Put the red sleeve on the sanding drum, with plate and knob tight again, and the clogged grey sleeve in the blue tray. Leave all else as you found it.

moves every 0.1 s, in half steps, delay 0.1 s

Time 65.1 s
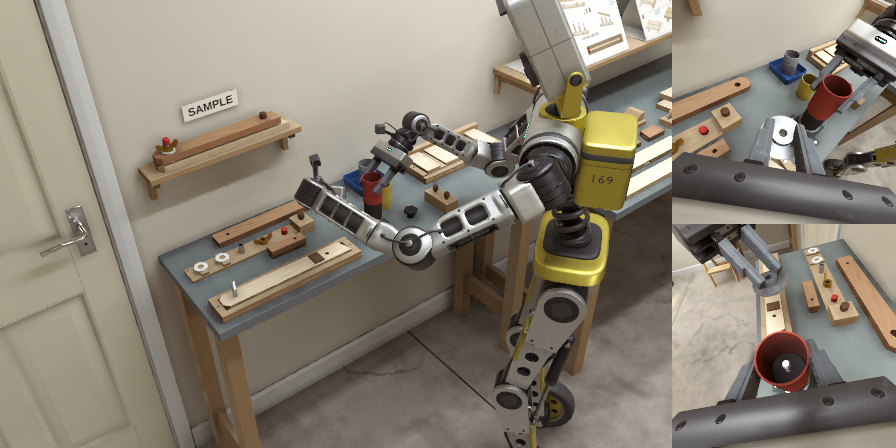C536 R504756646436562455442500581053e599758680 L481748631522557580596500474025e526728544

R500554500
R500544502e518512489
R500534502
R500524502
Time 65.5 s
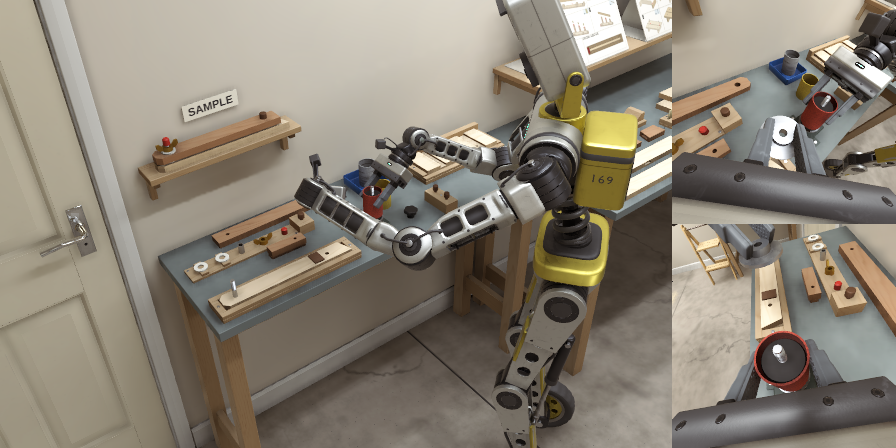C536 R504767646436562454442500581053e604761679 L481748631522557580596500474025e526728544

R500512502
hold
hold
R502504502502500500524
hold
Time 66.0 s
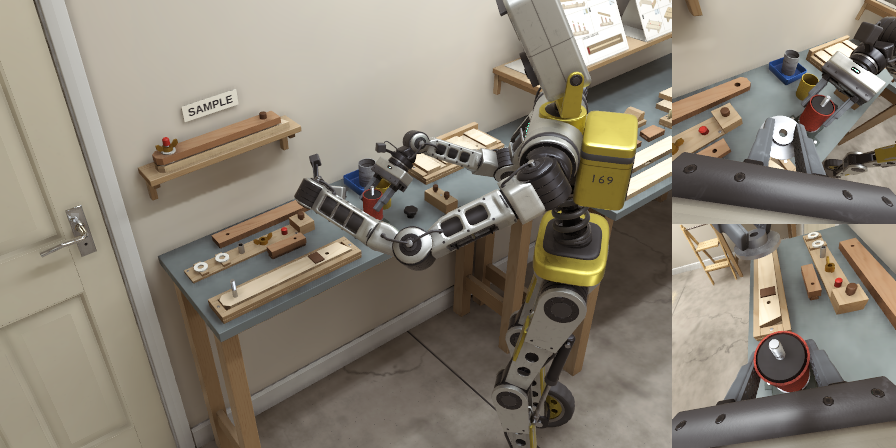C536 R504768646436562454442500581053e605762678 L481748631522557580596500474025e526728544

hold
hold
hold
hold
R505496503
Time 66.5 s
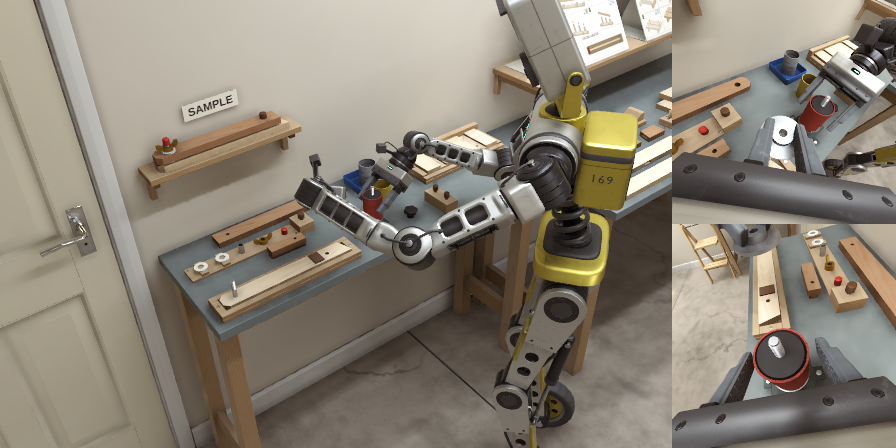C536 R504769647436562455442499581077e606762678 L481748631522557580596500474025e526728544

R516488511502498500500
R532476523506492497500
R551464536508486497500
R555466537512480498500
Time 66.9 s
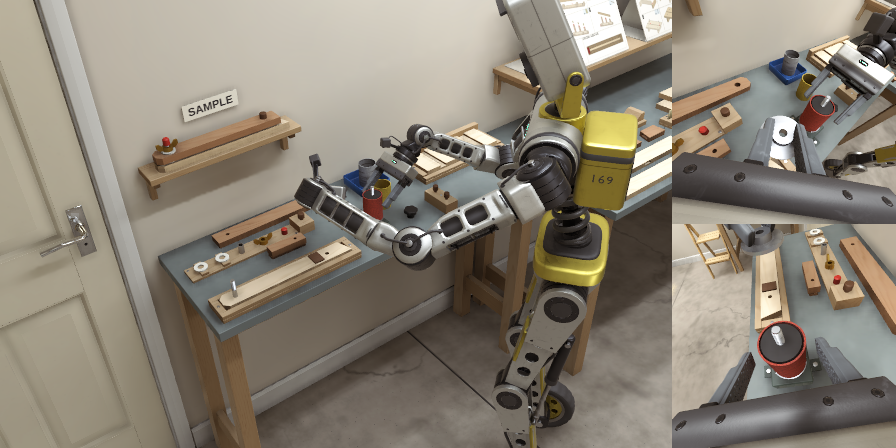C536 R509765650439564454439498579077e607761681 L481748631522557580596500474025e526728544

R550480530518474497500
R541490523521472494500
R536496520521472494500
R534496519519470495500
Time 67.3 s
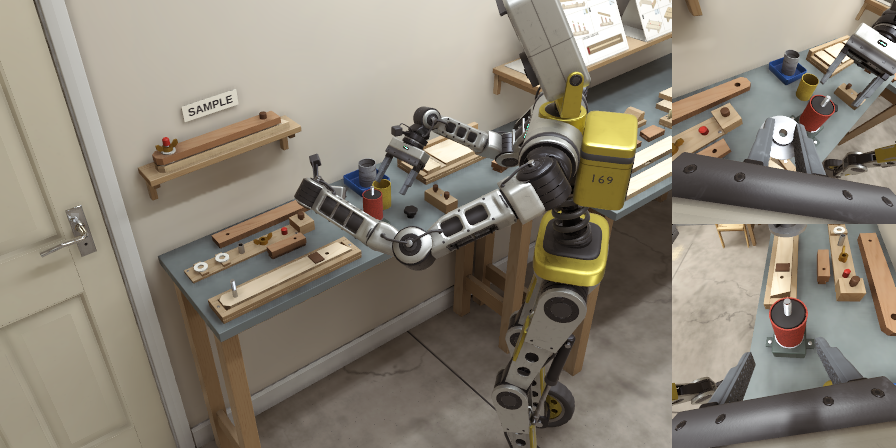C536 R520761657450572453425490565077e610757692 L481748631522557580596500474025e526728544

R534496519519470495500e494480525
R534496520521470494500e494480523
R534496520521470494500
R530500519521470494486
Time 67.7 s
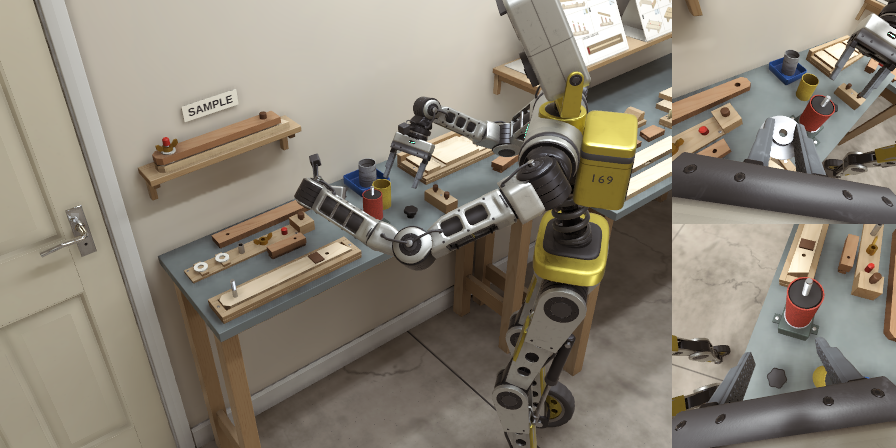C536 R528760661463581455412484544077e609752698 L481748631522557580596500474025e526728544

R525506516519472495500
R520510511519472495500
R513516506522470496500
R507520503522470496500e483474517
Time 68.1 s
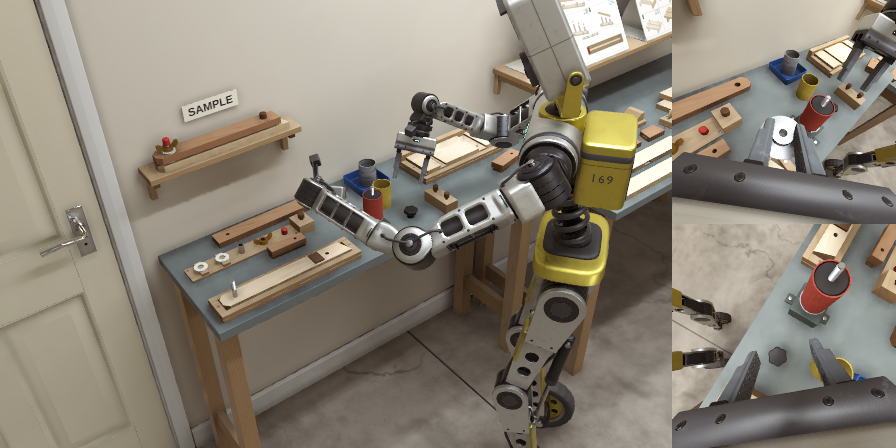C536 R533762664476589462404483521063e607748703 L481748631522557580596500474025e526728544

R505522503519472495500e481472518
R505522503519472495500
R504522501521470494500
R504522501522470496500e479476508
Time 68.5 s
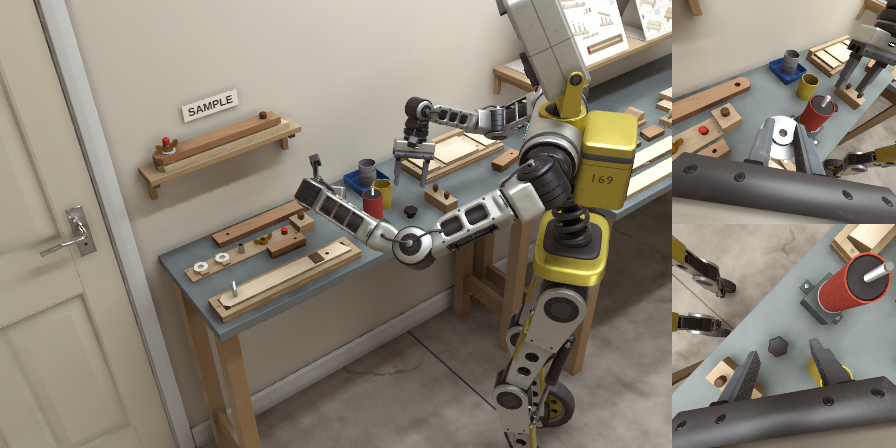C536 R534767664487595472401485496063e603743706 L481748631522557580596500474025e526728544

R503522504520472497500e482474511
R503522506520472497500e479478506
R503522504519470495500e476476504
R502528502519472495500e480480501
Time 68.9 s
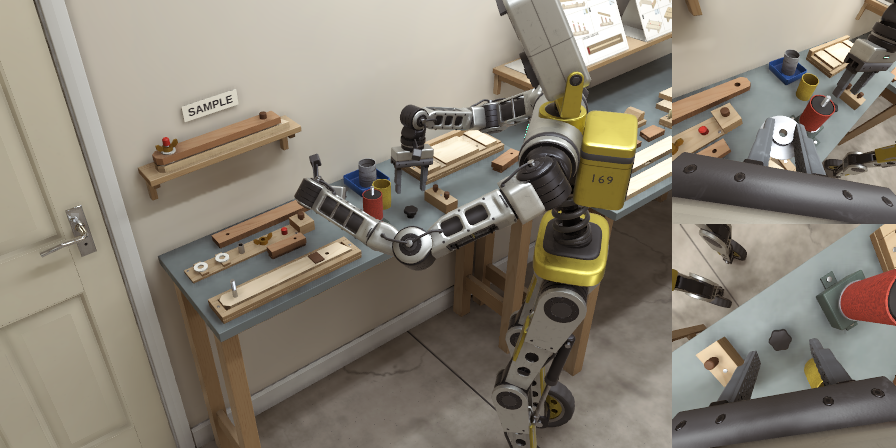C536 R535772665495599486405491472063e598738707 L481748631522557580596500474025e526728544

R503540504520474497500
R503546504516478497500
R500540502512484498500
R500528502506490499500 L505500503500498500500
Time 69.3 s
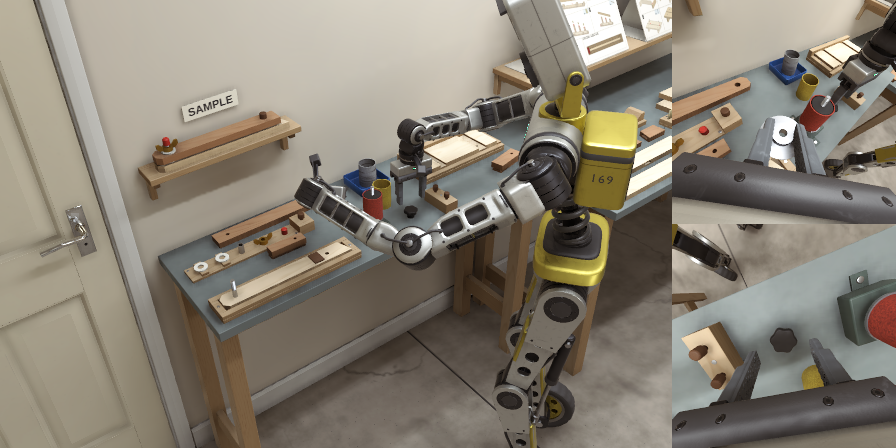C536 R535780666500600498411499454063e595736707 L481748631522557580596500474025e526728544

L514498512500494500500
L526496522500486500500
L540494534500478500500
L552492542500472500500e522530474
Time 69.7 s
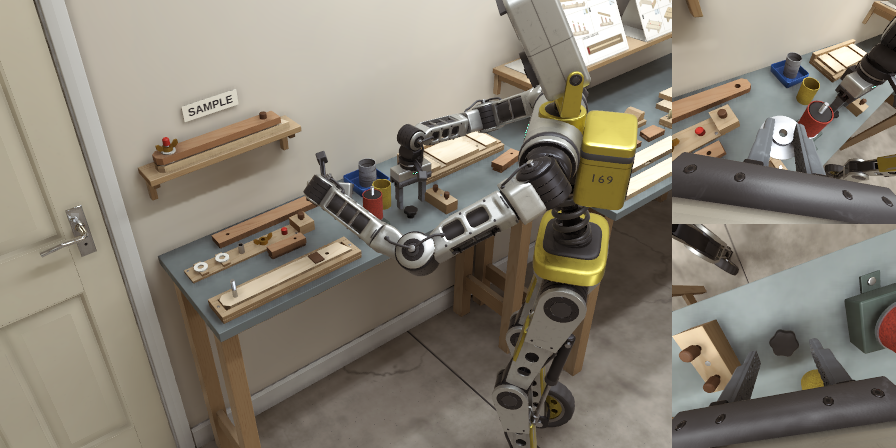C536 R535783666500600500413500451063e595736706 L485748634515557581598500481025e528730542

L561490546500468500500
R500500500 L563490548502468498500
L563490548502468498500
L556496543500470500500
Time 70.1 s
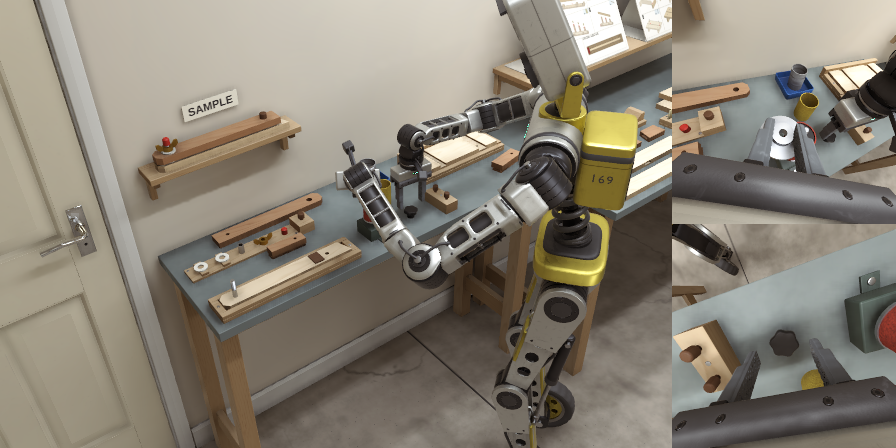C536 R535783666500600500413500451063e595736706 L499746644496557582600500505025e532735537

L542510533500476500500
L525522518502486498500
L509524507
L500520500
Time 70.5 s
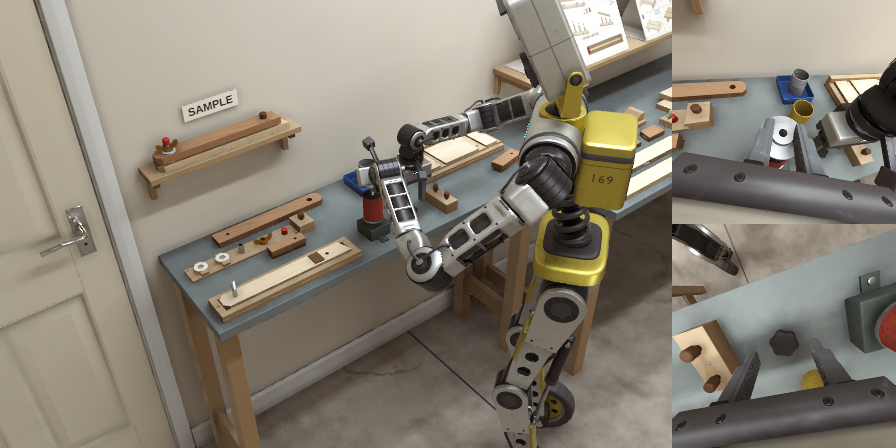C536 R535783666500600500413500451063e595736706 L507748650484556581598499520025e534740540

hold
L500502500
L500500500
hold
R500506500500500500494
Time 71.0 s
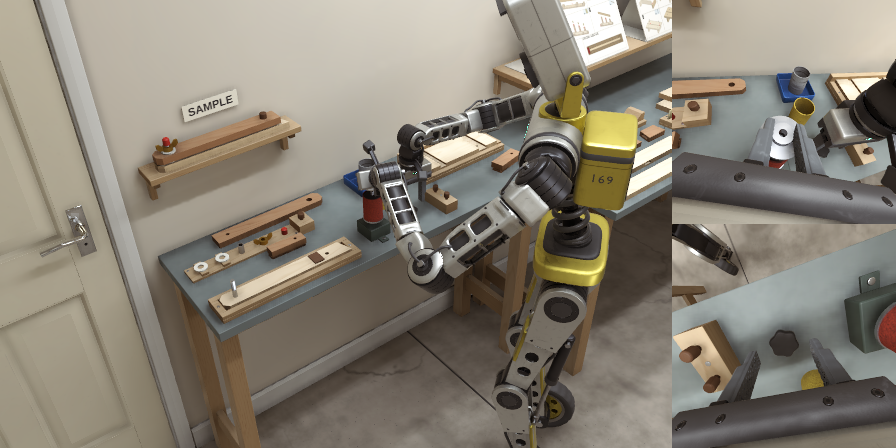C536 R535783666500600500413500451063e595736706 L507750650484556581598500520025e535741540

R500518500 L500502500
R500530500 L498506500
R500538500 L500510500
R500536498 L500512500
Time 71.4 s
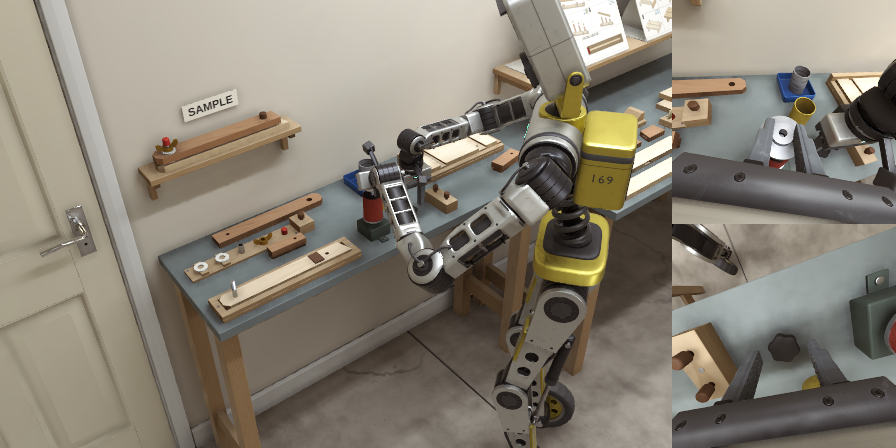C536 R535787666500600500413500451057e595737705 L506751650484556581598500520025e535741540

R500528498 L500514500
R500518500 L500510498
hold
L500500500
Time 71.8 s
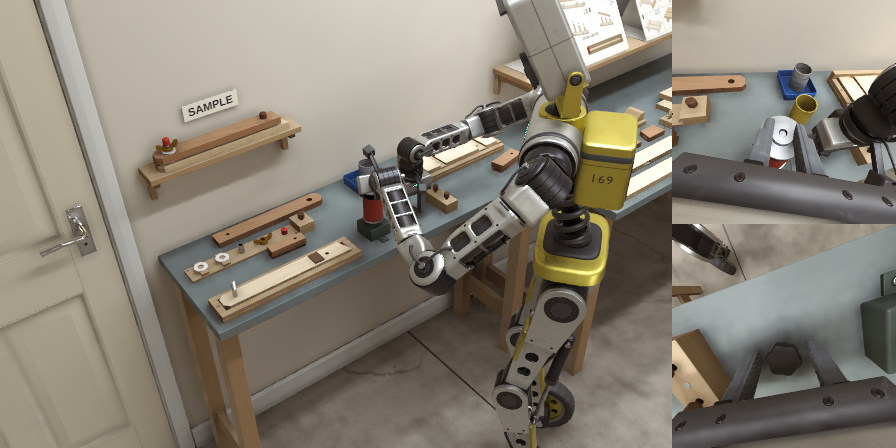C536 R535793666500600500413500451057e596739704 L506753650484556581598499520025e536742539

R500500500500500500460
R500500502500500500460
R500500502500500500462
hold
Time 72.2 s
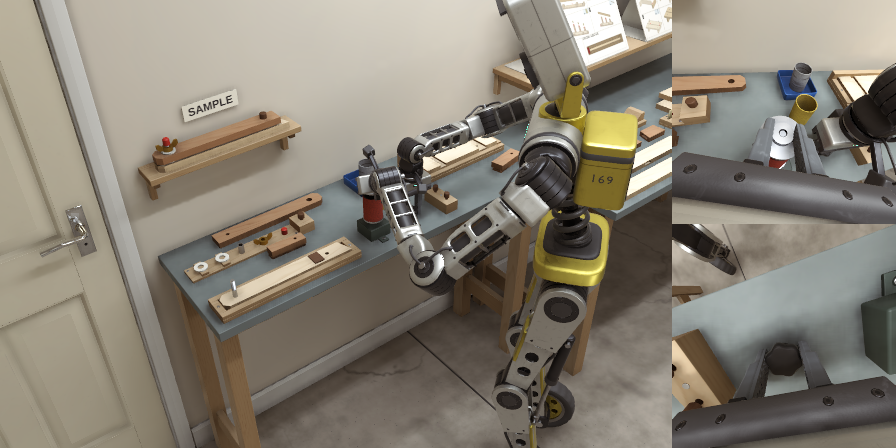C536 R535793666500600500413500451037e596739704 L506753650484556581598499520025e536742539

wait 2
R500486500500496500500 L500508500
R500470500500490500500 L500518500
R500452498500482500500 L500522500
R500438498502476500500 L500520500
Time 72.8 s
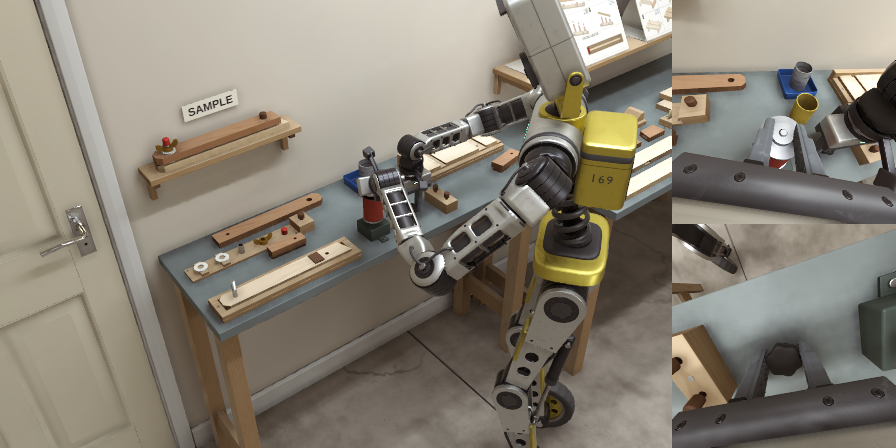C536 R535790666500600500415500448037e596738705 L506755650484556581598500519025e536742539

R500432500500472500500 L500512500
R500430500500472498500 L500504500498498502523
R500430500500472498500e482460513
R500430500500472500500e481444520 L500500500500500500500
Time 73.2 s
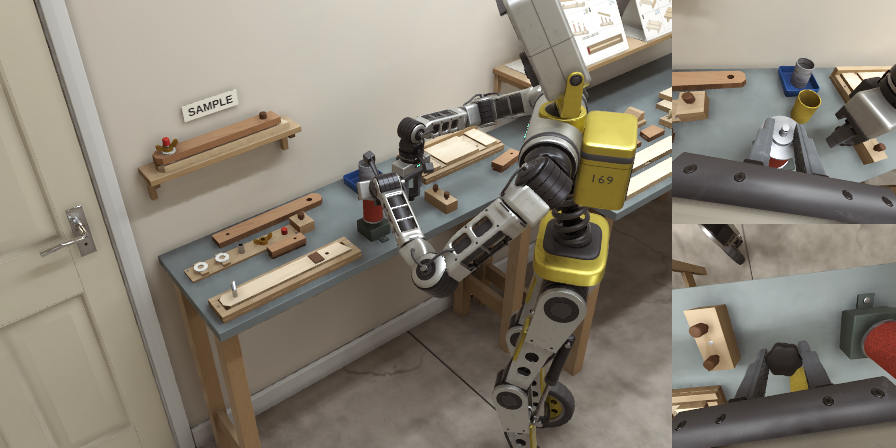C536 R535775666500600500426500432037e593732708 L506758650483556581598500520030e537743539

R498430500500472500500e479430522
R495430497500470500500e478430516 L500500498
R486436490500468500500e474442502 L502490489
R475444484500466498500e468442493 L501480482500502500532
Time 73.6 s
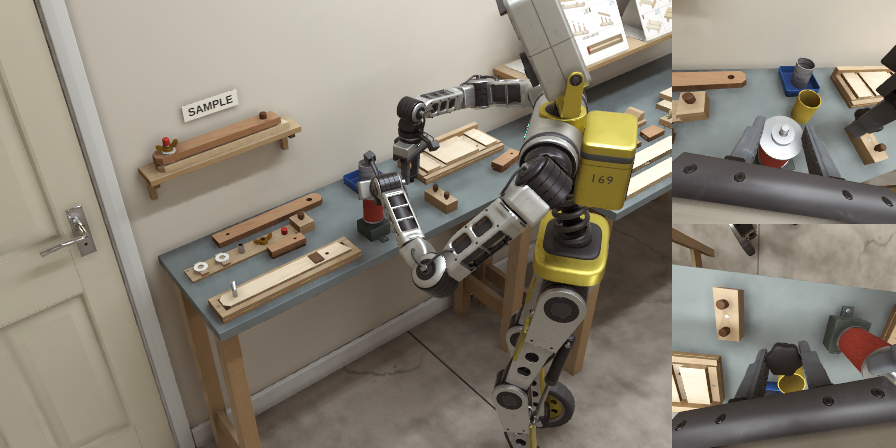C536 R535760666500600500443500418037e588718712 L507758650483556581598500520048e537743539

R463458476500466498500 L491468469500508500500
R452470470500466500500 L475466460498514500500
R445482465500466500500 L456476459496524499500
R441486464500466502500 L441488464496530499500
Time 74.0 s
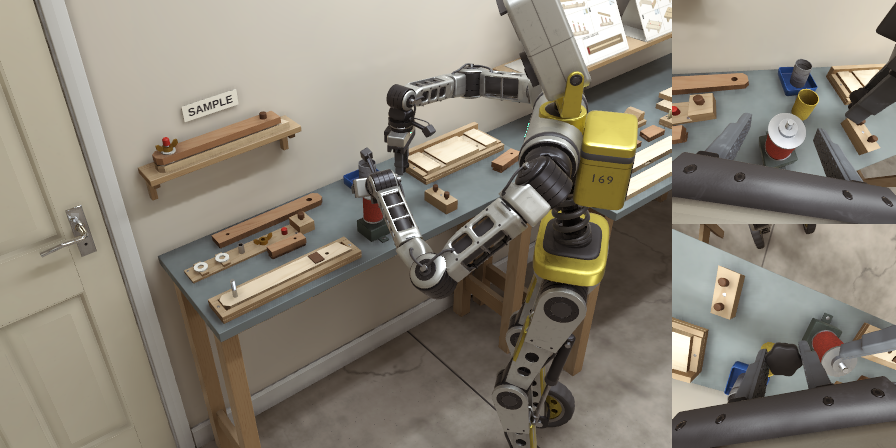C536 R527750661501600500467500406037e580709708 L504752644488557581599501515080e535739534

R439488464500466502500 L433490465498534500500
R441490464500468500500 L437490466498534500500
R445494465500468500500 L442492468498532500500
R454498469500466502500 L448494470498528500500
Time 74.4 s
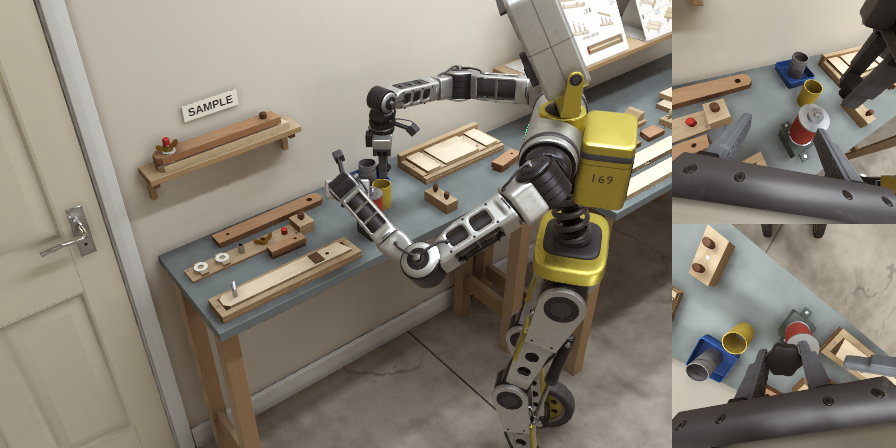C536 R514747653501600500492500400037e570705696 L490750636508559580600500490080e530732536

R473510482500468502500 L460496479498520500500
R491524493500474502500 L475496486498512500500
R498526500500482500500 L489498494498506502500
R500522502500490500500
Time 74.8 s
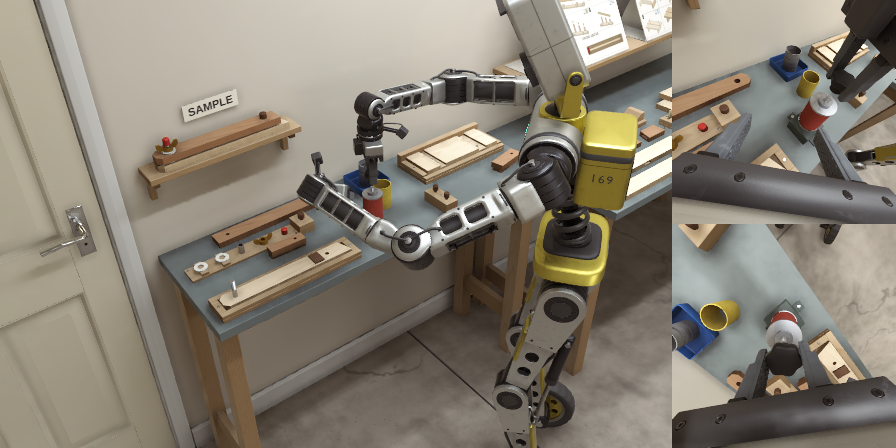C536 R507749648500600500515500401037e566704689 L482748631521560577597500474080e526726543

L498502500500500500500
R500504500
R500500500500500500500 L500500500
hold
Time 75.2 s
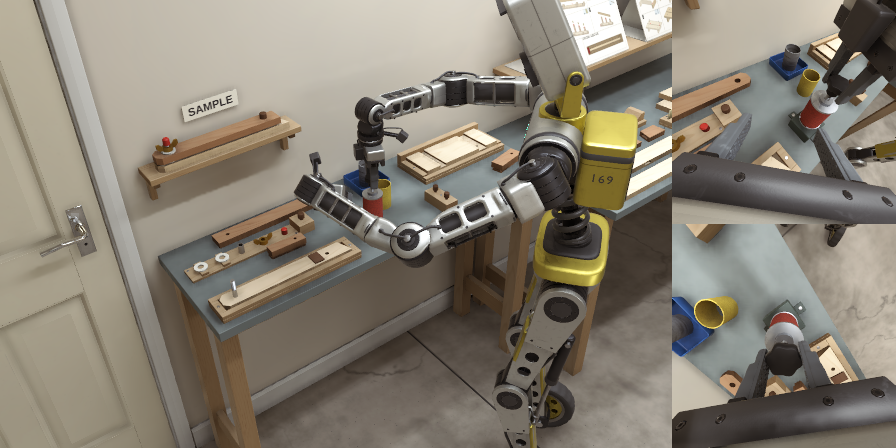C536 R507752649500600500520500402037e566705689 L481748631522560577596500473080e525726544

R502500500500498500500
R502502500500488500500
R500504500500480500500
R500504500500482500500
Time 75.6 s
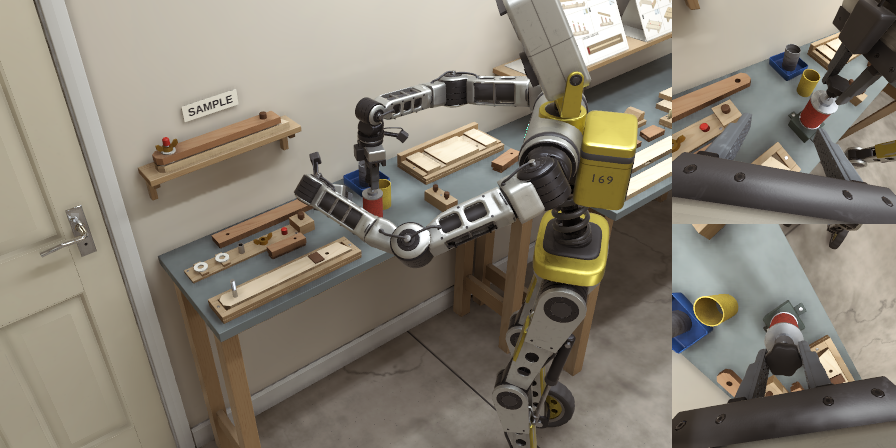C536 R507753648500600500526500403037e566705690 L481748631521560577596500473080e525726544

R500506500500488500500
R500510500500490500500
R500512500500490500500
R500512500500490500500
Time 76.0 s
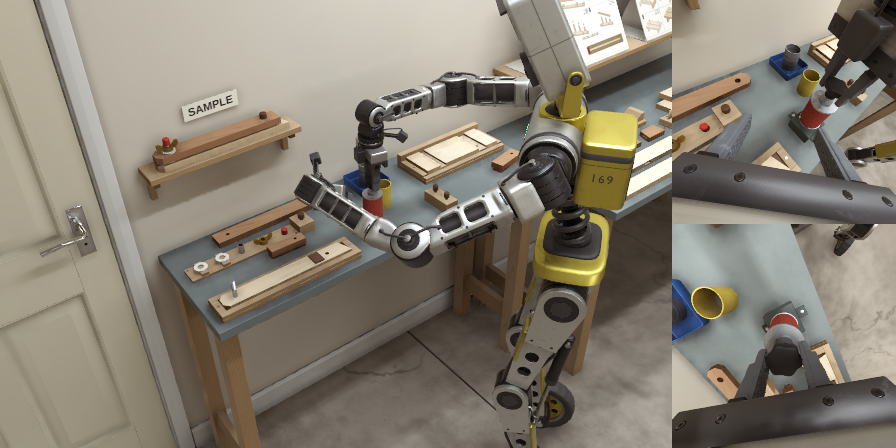C536 R507754648500600500536500407037e566706690 L481748631521560577596500473080e525726544

R500510500500498500500
R500504500500530500500
R502504500500564500500
R502504500500590500500
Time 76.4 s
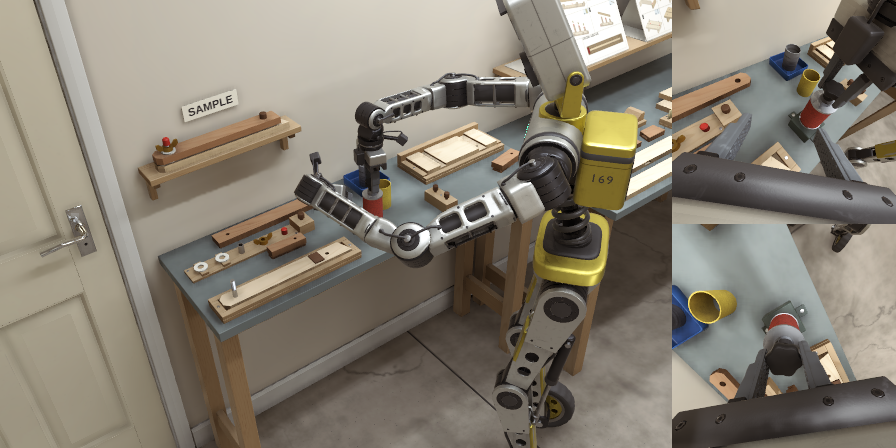C536 R507756648500600500523500403037e566707690 L481748631521560577596500473080e525726544

R502504500500606500500
R502504500500612500500
R502504500500612500500e501518496
R502504500500610500500
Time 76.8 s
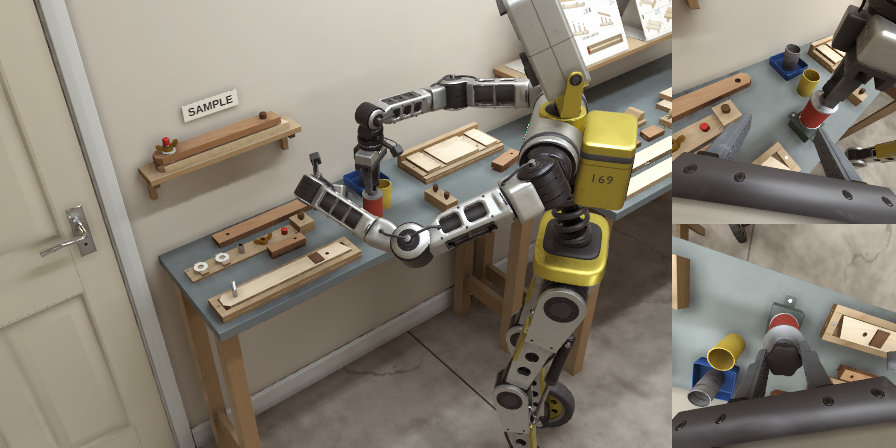C536 R507756648500600500448500415037e566708689 L481748631521560577596500473080e525726544

R502504500500612500500
R502504500500612500500
R502504500500612502500
R502504500500612502500
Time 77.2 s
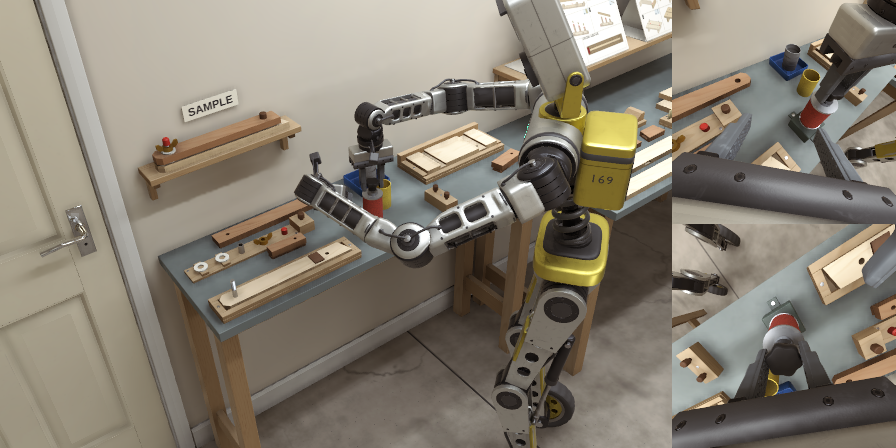C536 R507756648500600500402500481037e566711688 L481748631521560577596500473080e525726544

R502504500500612502500
R502504500500612502500e503520495
R502504500500612502500
R502504500500610502500
